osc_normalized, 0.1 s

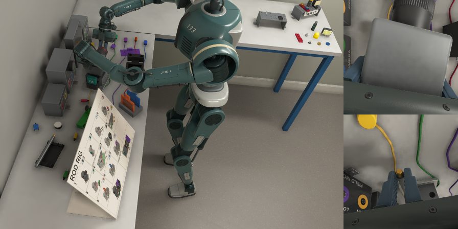R 491 -268 51, 16 43 -89, -94 35 0, 13. L 521 -107 103, -16 -43 -89, -94 35 0, 82. Base. Camera 407 1104 1226, -16 -62 -77, -99 12 10

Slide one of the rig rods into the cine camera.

[0.013, 0.032, 0.005, 0.000, 0.000, 0.000, 1.00, 0.000, 0.000, 0.000, 0.000, 0.000, 0.000, -0.25, 0.000, 0.000, 0.000]
